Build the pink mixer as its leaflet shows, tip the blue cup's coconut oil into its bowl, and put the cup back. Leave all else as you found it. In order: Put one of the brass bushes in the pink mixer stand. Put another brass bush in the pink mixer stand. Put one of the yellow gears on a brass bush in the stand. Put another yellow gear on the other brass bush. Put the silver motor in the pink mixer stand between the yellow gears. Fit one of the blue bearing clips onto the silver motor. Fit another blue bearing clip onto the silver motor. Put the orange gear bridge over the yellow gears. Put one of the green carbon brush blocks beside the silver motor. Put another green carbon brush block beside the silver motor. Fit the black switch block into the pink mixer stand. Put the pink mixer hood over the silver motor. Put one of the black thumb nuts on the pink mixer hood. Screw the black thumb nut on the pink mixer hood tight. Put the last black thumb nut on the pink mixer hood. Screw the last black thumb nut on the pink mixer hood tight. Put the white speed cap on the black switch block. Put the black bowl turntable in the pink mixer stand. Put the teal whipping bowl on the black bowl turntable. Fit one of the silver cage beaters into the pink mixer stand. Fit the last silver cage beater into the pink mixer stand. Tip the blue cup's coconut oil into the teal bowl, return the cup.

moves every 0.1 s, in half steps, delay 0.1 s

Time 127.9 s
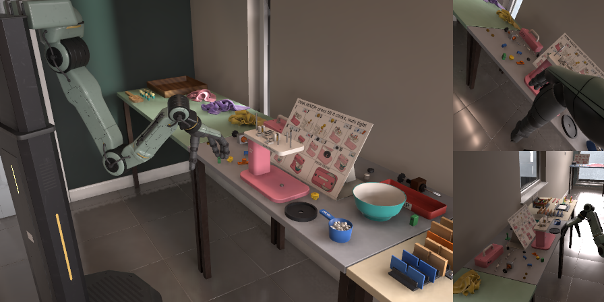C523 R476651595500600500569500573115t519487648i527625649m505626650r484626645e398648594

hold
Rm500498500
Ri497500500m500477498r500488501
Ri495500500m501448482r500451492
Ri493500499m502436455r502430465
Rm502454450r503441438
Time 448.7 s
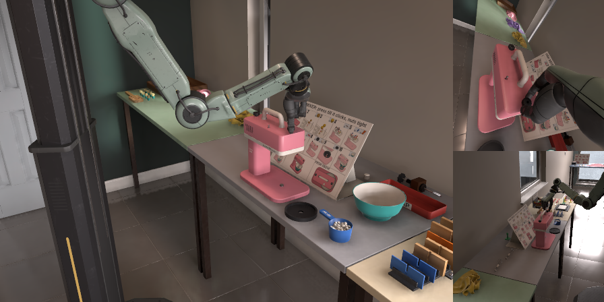C523 R552619588500600500533500594008t520538648i521576649m508552579r487549572e467591551

R499498502500580500500t501507498i501494498m500501497r500501497
R500500500498576499500t501506498i500495499r500501497
R500500500498574499500t502504499i500496499m500501498r500501498
R500498500500574497500t502505499i500495499m500501500r500501499
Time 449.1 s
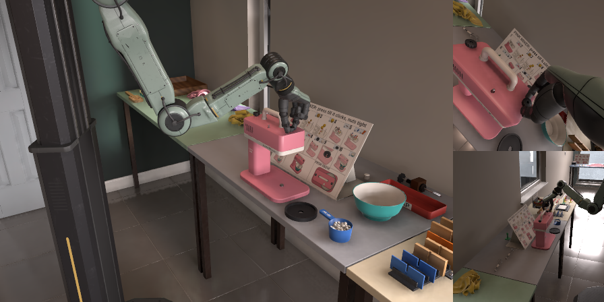C523 R552619588499600500581501559009t519537648i521577649m508553576r487551568e454597553

R500498500500572497500t502510498i501491498
R500500500498570499500t502512497i502490497
R500500500498570499500i502489497
R500500500498570499500t501510498i501491498
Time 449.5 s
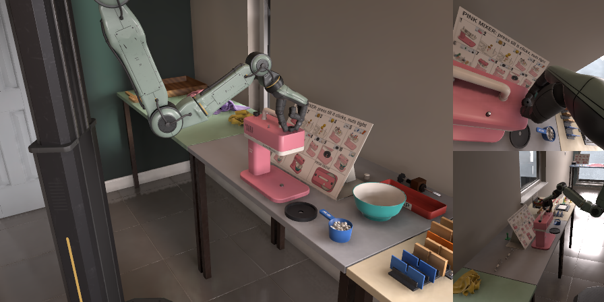C523 R552619588500600500600500508009t520537648i521577649m508554576r487551568e448598556

R502500501498570499500t501509498i500492498m500500499
R502500501499574502500t501508498i500493498
R500500500499576502500t501506498i500495499
R501500498499578502500t501505499i500497500m500500501
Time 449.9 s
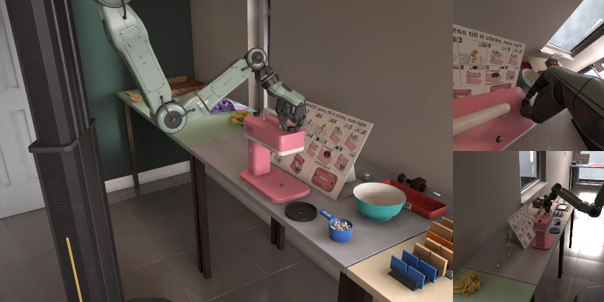C523 R552619588500600500588500453010t520537648i521577649m508554576r487551568e453596562

R500498500497570500500t500503500i500498500r500500501
R500500500497512500500t500502500i500499500
R501500498499448502500t500501500i500500499m500500499r500500499
R498500496502424501500t501500499i500500499m500500499r500500499
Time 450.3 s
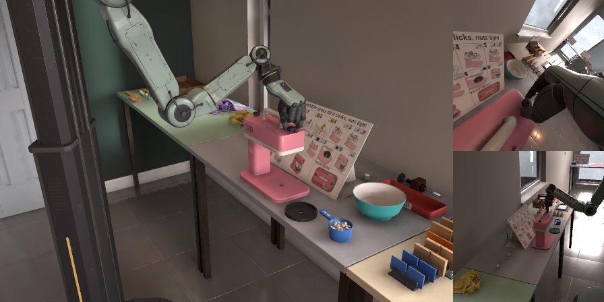C523 R552619588500600499583500445011t520536649i521577650m508554576r487551568e455595564

R498500496502422501500t500499500i500501500
R501500498500424500500i500501500
R502500501501426498500t499498500i500502500
R499502502503428500500i500501500
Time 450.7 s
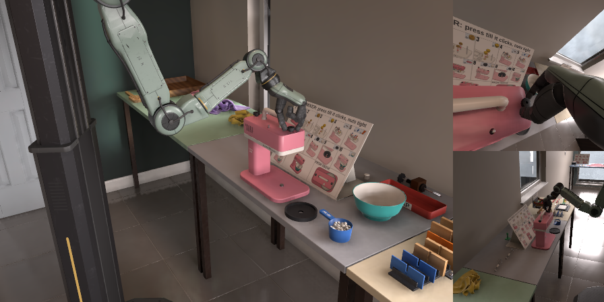C523 R552619588500600499600500499014t520534649i520579650m508554575r487551567e449598557

R500500500502428501500i500499500
R500500497502428501500t500498500i500499500m500499504r500499504
R501500498503428500500i500501500m500499507r500498507
R500500500503428500500m500500507r500497508
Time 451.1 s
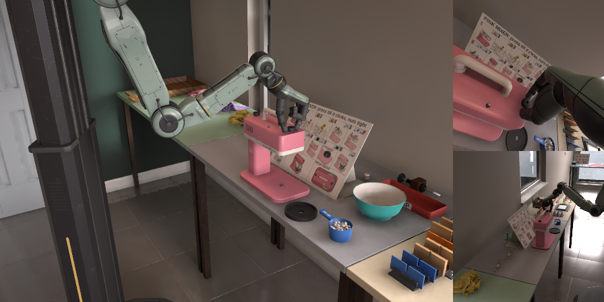C523 R552619588500600499586501551015t519532649i520579650m508553579r487550571e452597553

R500498500502426501500t500499500m500500502r500499506
R500500500502422501500m500500503r500500504
R500500500502420501500t500502500m499499507r500500504
R501498498502416501500t500503500i500497500
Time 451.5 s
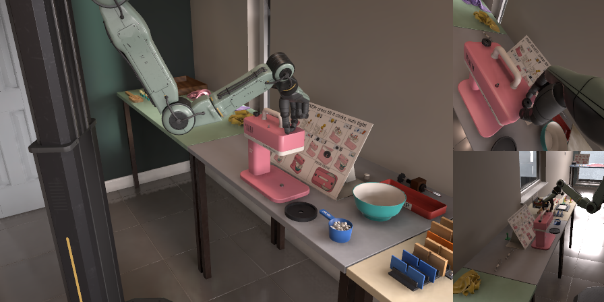C523 R552619588500600499543501590016t519532649i521581650m508552585r487549578e464593551

R501498498502424501500t501510498i501492499m500500503r500500501
R502498501502486501500t502523493i503479494m500500497r500500497
R499500502502554501500t504534487i506468487
R496498499500580500500t502527490i504475490m500500496r500500496
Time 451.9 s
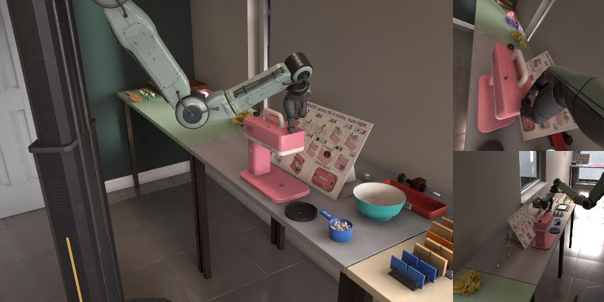C523 R553619588500600499533501594007t519538648i527575649m508552586r487548577e467591551

R496498502500580500500t503519494i497483494m500500496r500500497
R498498503501578498500t511513496i490488495m500500496r500500497
R502498501500576497500t512510498i497490497m500500496r500500497
R500498500498572499500t508508498i499493498m500500496r500501497
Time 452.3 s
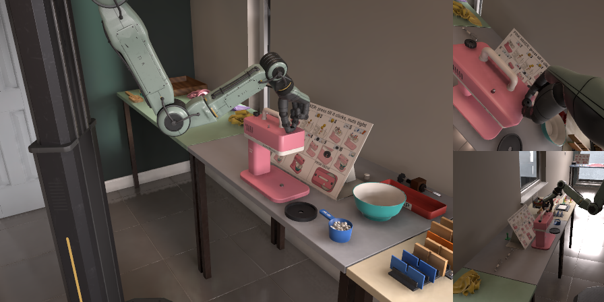C523 R552619588500600500581501559008t519538648i522576649m508552581r487548573e454597552

R500498500500570500500t504506499i499495499m500500496r500501497
R499500502498570499500t501505499i500496499m500501497r500501497
R499500502498570499500t500506499i500495499m500501498r500501497
R500500503498570499500t500506498m500502498
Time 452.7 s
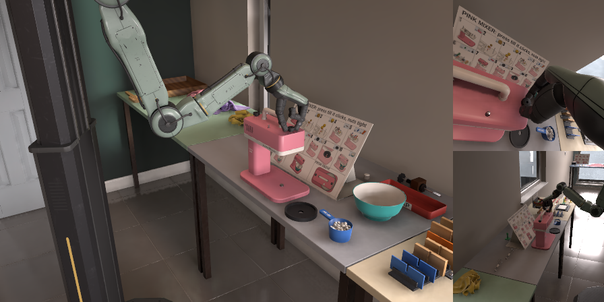C523 R552619588500600500600500508009t522537648i521577650m508553577r487550569e449598556

R502500501498570499500t501508498i501493498m500501499r500501498
R502500501498574499500t501507498r500502499
R502500501499576502500
R502500501499580502500t501510497i501492498
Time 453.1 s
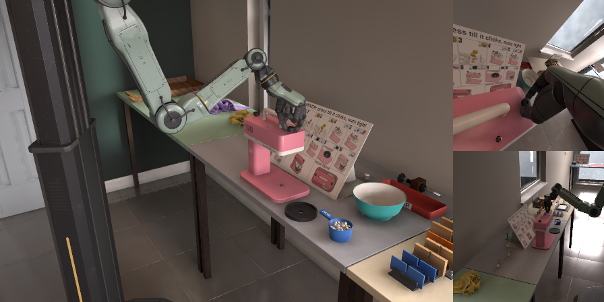C523 R552619588500600501588500453010t521537648i521576649m508554576r487552567e453596562

R502498501497570500500t501509498i501493498
R500498500497512500500t500503500i500498500
R501498498499448502500t501500500i500501500
R500498497500424503500t501499500
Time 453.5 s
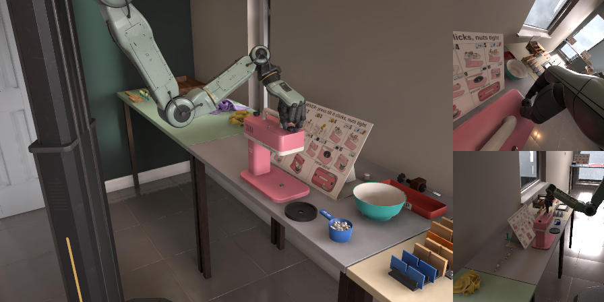C523 R552619588500600500583500445011t520536649i521577650m508554576r487552567e454595564

R500500497500422500500i500501500
R500502500500424500500t499499500i500501500
R500502500502428501500
R500502500502430501500
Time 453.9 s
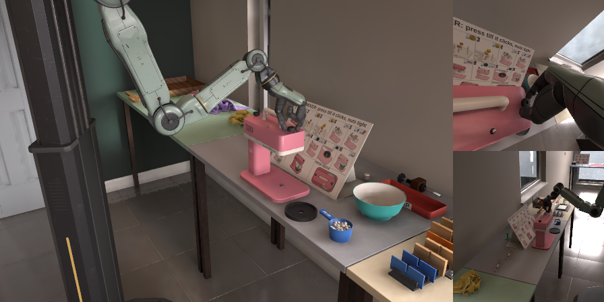C523 R552619588499600499600501506013t521534649i521579650m508554576r487552567e449598557

R500500500503428500500
R498500499503428500500i500499500
R500500497502428501500
R500502500502428501500t500498500i500501500m500499505r500498504
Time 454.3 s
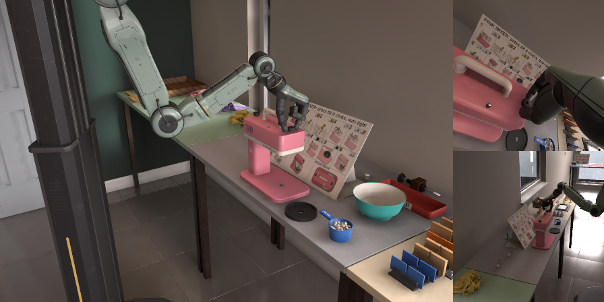C523 R552619588500600499586500552014t521534649i520579650m508554576r487552567e452597553

R502502501502426501500
R500502500502424501500m500498503r500498504
R500498500502420501500t499502500m500499510r500498509
R501498498500416503500t499501500i500501500
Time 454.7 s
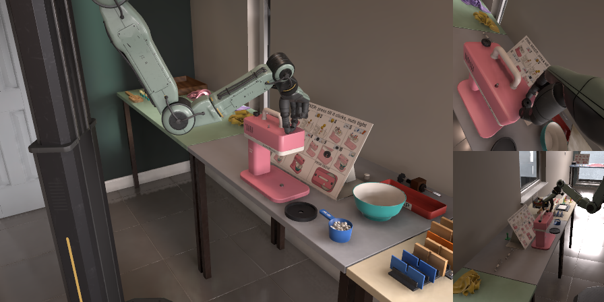C523 R552619588501600500543500590014t521533649i521580650m508552582r487549574e464593551

R501500498500420503500t500510498i501491498m500501506r500499504
R500500500502450501500t499501500i499500500m500501503r500500502
R499498502502482501500i499499501
Rt500511497i501491498m500500499r500500499
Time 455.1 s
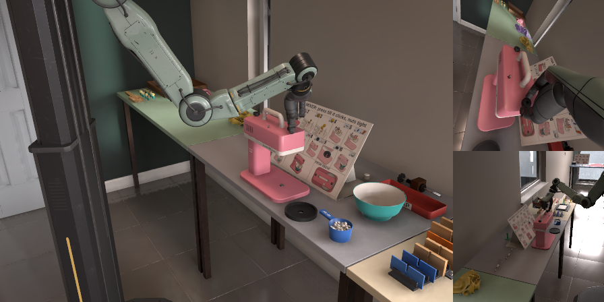C523 R552619588500600500505500600012t520535649i520579650m508552589r487548579e474588551

Rt502524492i504477492m500499496r500500496
R500500500499506502500t502525491i504477491
R500500500499538502500t502519494i503483494m500500496r500500496
R500500500500570500500i503484495m500500496r500500497
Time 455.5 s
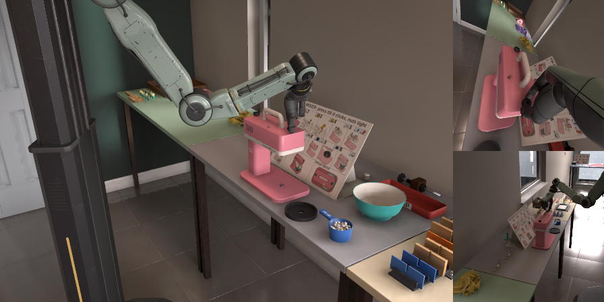C523 R552619588499600500518501598007t519537648i521576649m508552585r487548575e471589551

R498498499500582497500t502518495i502485496m500500496r500500497
R498498499498582499500t502517495i501486496m500500496r500501497
R500500500500578500500t503514496i501487496m500500496r500501497
R502500501500574497500t503510497i501490497m500500496r500501497
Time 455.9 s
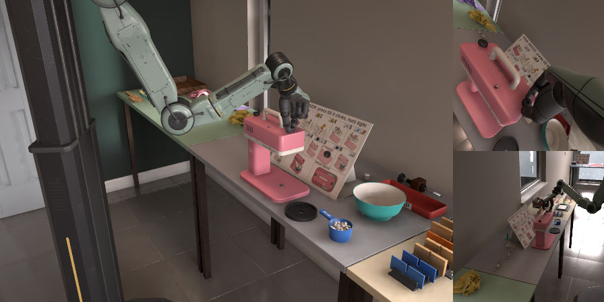C523 R552619588499600500571501570007t518538648i521577649m508552580r487549571e456596552

R501500498500574497500t503508498i501493498r500501497
R500500500498572499500m500501498
R500500500498570499500r500501498
R500500500498568499500t501510498i501491498m500502499r500502499
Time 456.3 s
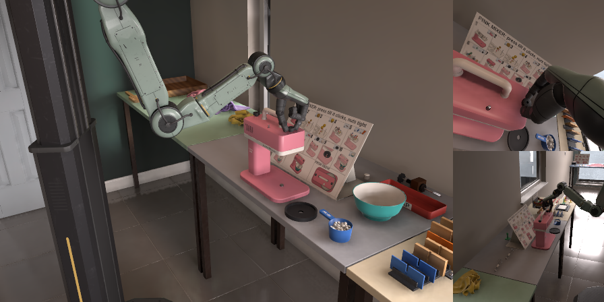C523 R552619588500600500598500521009t520537648i521577649m508553577r487550568e449598555

R500500500498568499500m500501499
R501500498500572500500i501490498m500501499
R501500498500574500500i501492498
R500500500497576500500t502507498i501494498
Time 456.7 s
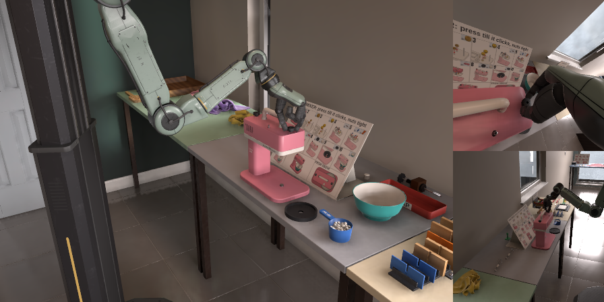C523 R552619588500600501594500467009t520537648i521577650m508554576r487552567e451597560

R501500498499578502500t501505499i500497499
R501500498499570502500t501503499i500498499m500500501
R500500500497512500500t500502500i500499500
R500500500499448502500t500501500i500500501m500500499
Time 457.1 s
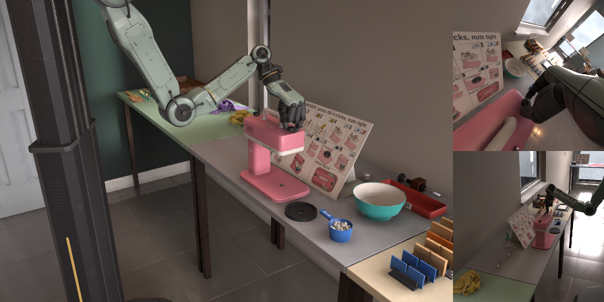C523 R552619588500600499579500438011t520536649i521578650m508554576r487552567e457594566

R500498497502422501500t500500499i500501500m500500499
R500500497501422498500t499499500
R501500498501424498500i500501500
R502500501501426498500t500498500i500502500
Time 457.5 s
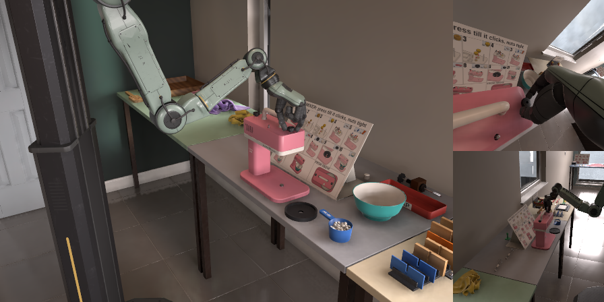C523 R552619588499600499599500485013t520535649i521579650m508554575r487552567e450597558

R502500501501428498500t500498500
R500500500503428500500i500500499
R498498499502428501500i500499500m500500501r500500501
R501498498503428500500t500498500m500499504r500499503
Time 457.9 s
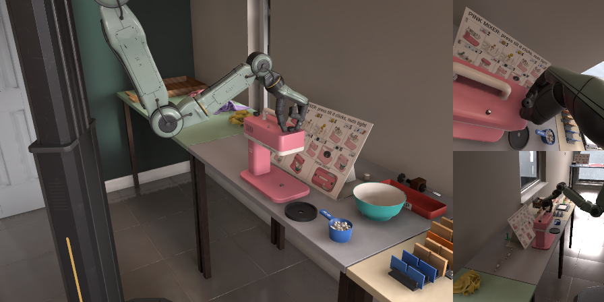C523 R552619588499600499592501539015t520533649i521580649m508554575r487552568e451598554

R501498498503426500500i500501501m500499506r500498505
R500498500502426501500m500499505
R502500501502424501500m500499503r500499504
R502500501503420500500t500502500i500499500m499500509r500498508
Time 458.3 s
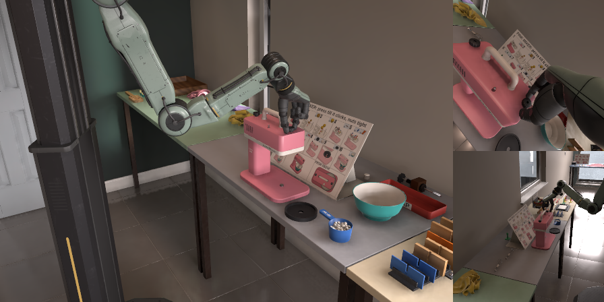C523 R552619588500600499557501582016t520531649i521580650m508552581r487550573e460594551

R500500500502416501500t500503499i500497499
R501500498502424501500t501515496i502485496m500500504r500500502
R503498500502486501500t502527491i504473490m500500497r500500497
R500498500500554500500t504535486i507464485
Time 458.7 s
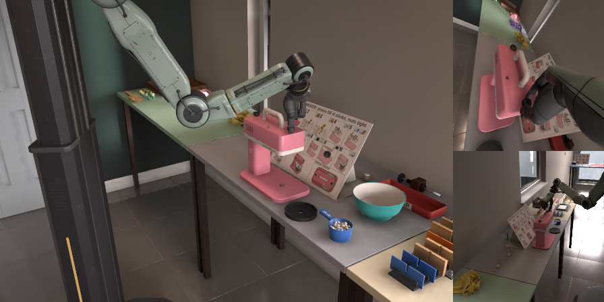C523 R552619588500600499519501598008t520537647i521576649m508552587r487549577e471589551

R497496500501580498500i506467486m500500496r500500497
R497496500501580498500t504532488i506470488m500500496r500500497
R500498500500578500500t505528490i505473489m500500496r500500497
R501498498498574499500t505522493i504478492m500500496r500500497
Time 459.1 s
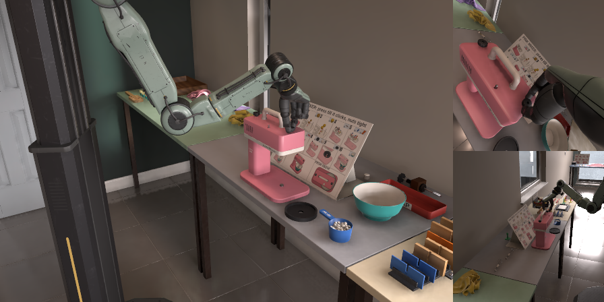C523 R552619588499600500572501570007t518538647i521575649m508552582r487548573e457596552

R500498500500572497500t505514496i503485496m500500496r500501497
R500498500500572497500t504509498i501491498r500501497
R500498500498570499500t503505499i500495499m500500497r500501497
R500500500498568499500t502503500i500496499m500501498r500501497
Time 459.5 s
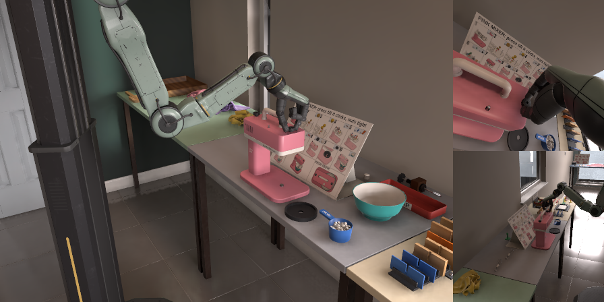C523 R552619588500600500598500521009t520537648i521576650m508552578r487550570e449598555

R500500500498568499500t501501499i500498499r500501498
R499500502500572500500t501501500i500499500m500501501r500501500
R499500502500574500500m500500503r500500503
R500500500497576500500t501505499i500496499m500500504
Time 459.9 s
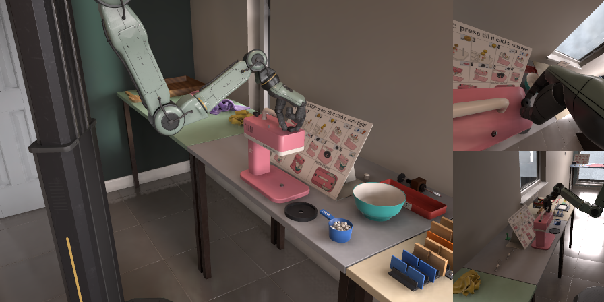C523 R552619588500600501594500467011t520535648i521577650m508553578r487551569e451597560

R502500501499578502500t502509497i501491497m500500501
R500500503499570502500t501507498i500494498r500500499
R502500501499512502500t500502500i500499500r500500499
R502498501499448502500t500499501i500501501
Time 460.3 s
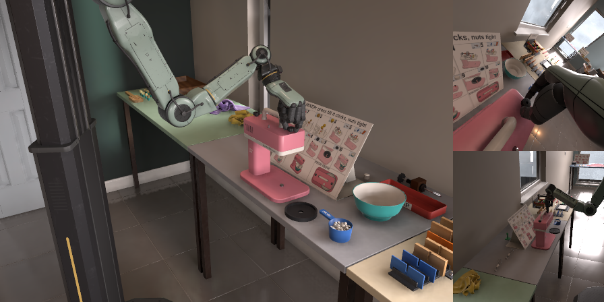C523 R552619588500600500575500433010t519536648i521576649m508553579r487550570e456594566

R498498499499424502500i500502501
R497500498500422500500t500499500i500502500
R500502500502424501500t500498500
R502502501502426501500i500502500
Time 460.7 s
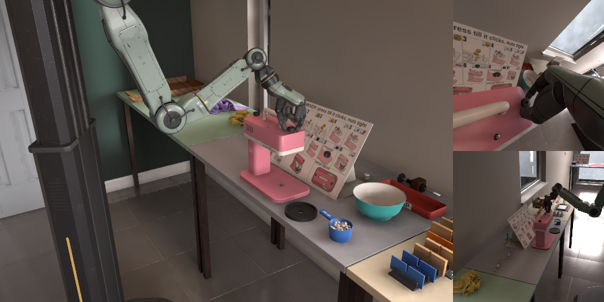C523 R552619588499600499599500485013t520534649i521579650m508553579r487550570e450597558

R502500501503428500500t500498500r500500501
R500500500503428500500m500500502r500499505
R498500499503430500500t500499500m500502505r500499506
R500500497503428500500i499501500m500499508r500499506
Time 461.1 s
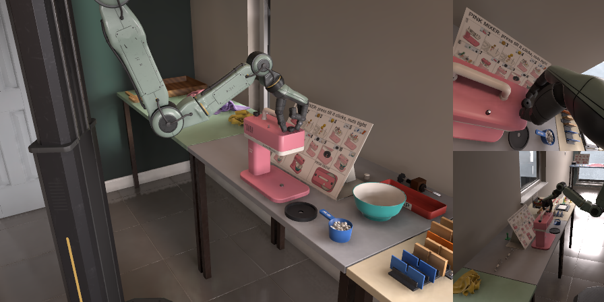C523 R552619588500600499592500539016t520532649i521581650m508554581r487549574e450598554

R501500498502426501500r500499505
R502500501502426501500t500499500m500499505
R500500500502424501500
R498500499502420501500t499502500i500497500m500500502r500500501
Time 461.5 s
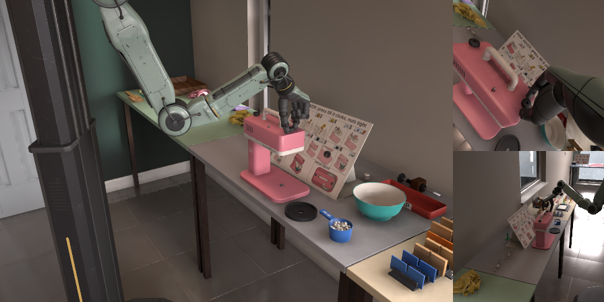C523 R552619588500600499556500583017t520532649i520582650m508553588r487548579e460594551

R500500500502416501500t500504499i501495499
R500500500500418503500t501516497i502484496m500500498r500500498
R501500498500450503500t503527492i505474491m500500496r500500496
R500498500502482501500t502525491i504474490
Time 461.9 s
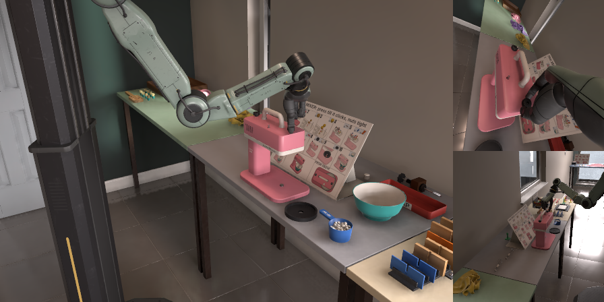C523 R552619588500600499507501600008t521538648i521576649m508553587r487548577e474588551

Rt501521493i503478492m500500496r500500496
Rt501517494i503482494m500500496r500500497
R500498500500506500500t501513496i502486496m500500496r500500497
R500498500499538502500t501510497i502489497m500500496r500501497
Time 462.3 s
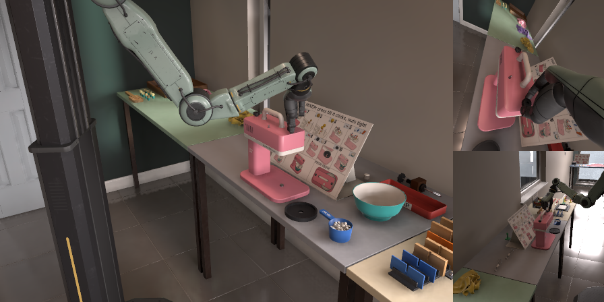C523 R552619588500600500507500600008t520537648i521576649m508553582r487548573e473588551

R500498500499572502500t501508498i501491498m500500496r500501497
R498498499501582498500t501507498i501492498r500501497
R498498499500580497500t501506499i501493499m500501497r500501497
R500500500498578499500t501504499i501494499
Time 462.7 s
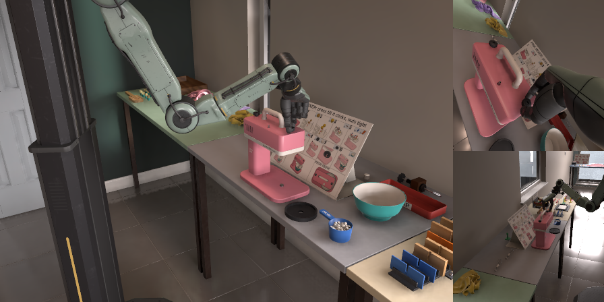C523 R552619588499600500560501580009t519537648i521577650m509553578r487550569e460595551

R500500500498574499500t501503500i500495499r499502499
R500500500500572497500t501502500i500497499m500500501r499501501
R500500500500572497500t501502500i500498499m500500503r500500502
R498500499498570499500t501501500i500499500m500499504r500499503
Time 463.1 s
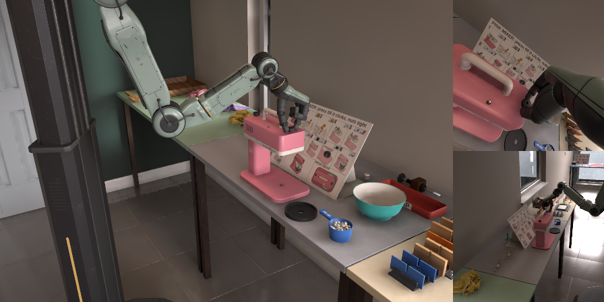C523 R552619588500600500594500534011t519536649i521577650m509553578r486551569e450598554

R500500500500568500500i500499500m500499505r500499504
R500500500500570500500t501500500i500499500m500499504r500499504
R500500500497572500500m499500504r500499504
R500500500497574500500m499500503
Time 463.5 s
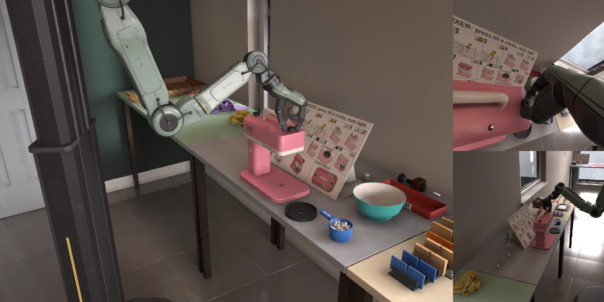C523 R552619588500600500598500481011t519535649i521577650m508552583r486550574e450597559

R500500503500576500500i499500500m500500503r500499503
R500502503499578502500t500501500
R500502503499570502500m500500502
R502500501499512502500t500499500m500500502r500500501
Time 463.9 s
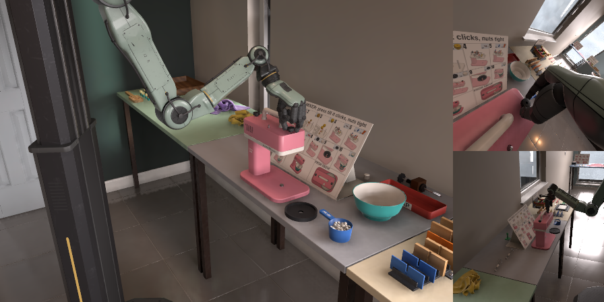C523 R552619588501600500572500431012t519534649i520578650m508552586r486549577e457594567

R500500500498448503500t501498500i500502500m500500503r500500502
R497500498499424502500t501497500i500503500r500500503
R497500498500420500500t500498500m500501502
R498500499502422501500
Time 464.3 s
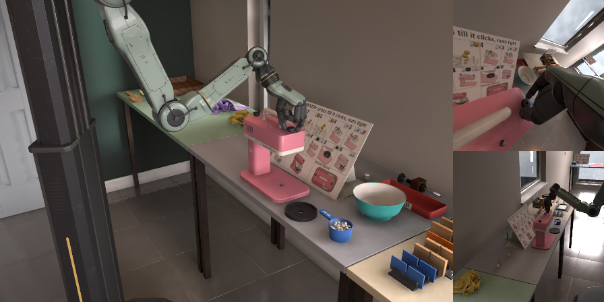C523 R552619588500600499598500479016t520532649i520581650m508552589r486548580e451597560

R502502501502426501500
R502502501500428500500
R500500500503428500500
R498500499503428500500
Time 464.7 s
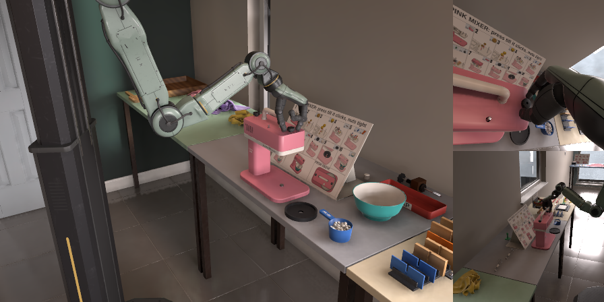C523 R552619588500600499597500526016t520532649i520581650m508553590r486549580e449598555

R500500497502428501500
R501500498502428501500
R502500501502426501500
R500500500502422501500
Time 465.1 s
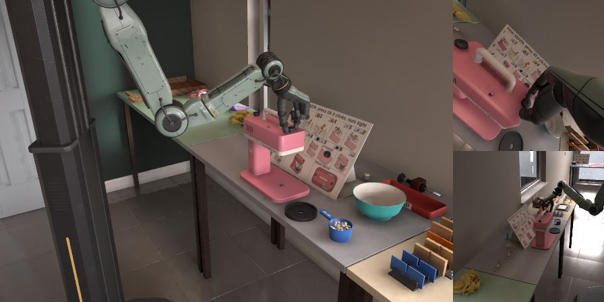C523 R552619588500600499568501573016t520532649i520581650m508553590r486549580e457596552

R500500500502418501500t500503500i500497500
R501500498502416501500t500505499i500495499r500500499
R501500498502426501500t501513497i502487497m500500497r500500497
R500500500502486501500t501520494i503481494m500499496r500500496
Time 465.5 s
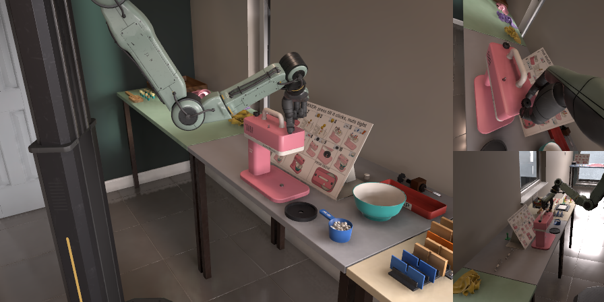C523 R552619588501600499515500599010t520536648i521577650m508553589r486549579e471589551

R499498502500552503500t501515496i503484496
R496498499500578500500t501514496i502487496m500500496r500500497
R497498500501582498500t502512497i501489497m500500496r500500497
R500498500500578500500t503508498i500492498m500500496r500500497
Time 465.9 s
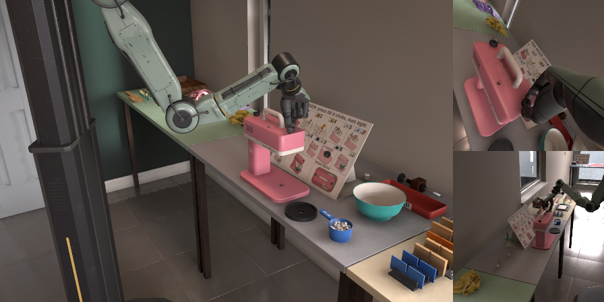C523 R552619588500600500560500580008t517537648i521576650m508552583r486549574e459595551

R500500500500574500500t504506499i500494498m500500496r500501497
R500498500500574497500t504504499i500496499m500500496r500501497
R498498499498572499500t503503500i500498500m500501497r500501497
R499500502498570499500m500501499r500501499
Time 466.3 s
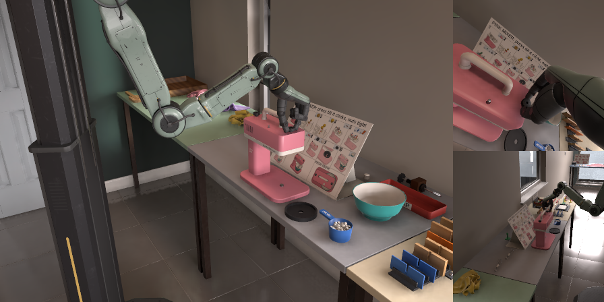C523 R552619588499600500594501535010t520536648i520578650m509553579r486550571e450598554

R500500503498570499500i500496499m500501501
R500500500498570499500m500500502r500500501
R500500500498572499500i500497499m500499503r500500502
R500500500498576499500t501502500i500498500m500499503r500499503
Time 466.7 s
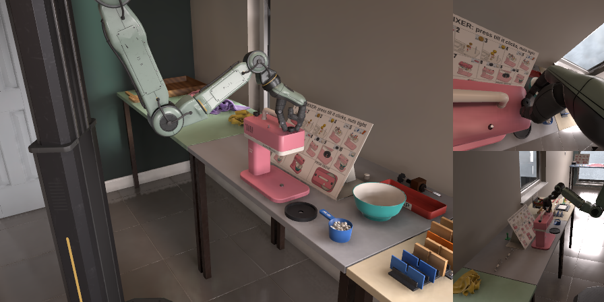C523 R552619588500600500598500481010t520536649i521577650m509553580r486550571e449597559

R502500501500576500500m499500504r500499503
R500500503499580502500i500499500m499500504r500499503
R500500503499572502500t500501500m500500502
R502500501497512500500m501500499r500500499
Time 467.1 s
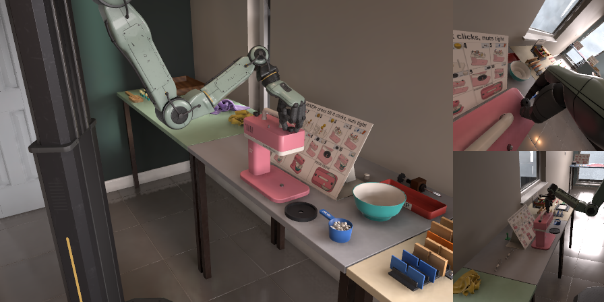C523 R552619588500600500572500431010t520536649i521577650m508552584r486549575e457594567

R502500501499448502500t500499500i500500499m501500497
R497498498500424500500i500501500
R498500496500422500500t500499500i500501500
R501500498500424500500t500499500i500501500
